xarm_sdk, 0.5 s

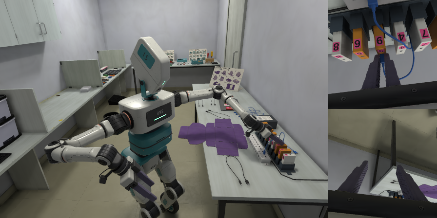R 427 -330 222, 33 47 -82, -82 57 0, 70. L 678 535 130, 61 52 -60, -65 76 0, 11. Base. Camera 914 -693 860, -66 63 -40, 70 71 -6
right.set_servo_cartesian([427.4, -329.7, 222.0, -179.8, 35.1, -124.7])
right.set_gripper_position(466)
left.set_servo_cartesian([678.0, 535.3, 129.6, 179.9, 52.9, -139.9])
left.set_gripper_position(75)
base.move(0.0, 0.0, 0.0)

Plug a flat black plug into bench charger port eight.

right.set_servo_cartesian([427.2, -329.8, 221.8, -179.8, 35.1, -124.6])
left.set_servo_cartesian([677.6, 534.0, 130.9, 179.9, 53.1, -140.2])
left.set_gripper_position(174)
base.move(0.1, 0.0, 0.0)
